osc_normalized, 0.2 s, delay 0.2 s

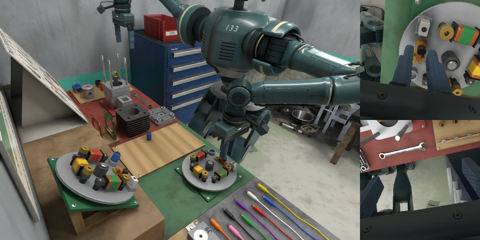R 356 -322 259, 0 0 -100, 0 -100 0, 110. L 340 298 63, 0 0 -100, 100 0 0, 19. Base. Camera 805 614 525, -54 -64 -54, -78 62 5

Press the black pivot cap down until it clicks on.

[0.000, 0.000, 0.000, 0.000, 0.000, 0.000, -1.00, -0.022, -0.002, -0.019, 0.000, 0.000, 0.000, 0.65, 0.000, 0.000, 0.000]
